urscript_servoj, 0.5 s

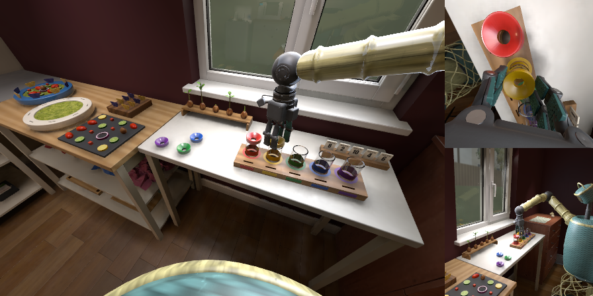R joints 130 30 59 111 -58 -78 16, 637 -61 917, -6 -8 -100, 77 -64 0, 55. Torso joints 442. Base. Camera 132 19 1297, 73 17 -67, 23 -97 0
servoj([2.2766, 0.5230, 1.0293, 1.9366, -1.0111, -1.3527, 0.2790])
rq_move(129)
set_torso([0.442])
set_base([0.000, 0.000, 0.0000])

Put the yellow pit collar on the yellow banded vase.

servoj([2.2682, 0.5744, 1.0369, 1.9884, -1.0694, -1.2716, 0.3039])
rq_move(137)
set_base([0.000, 0.000, 0.0001])
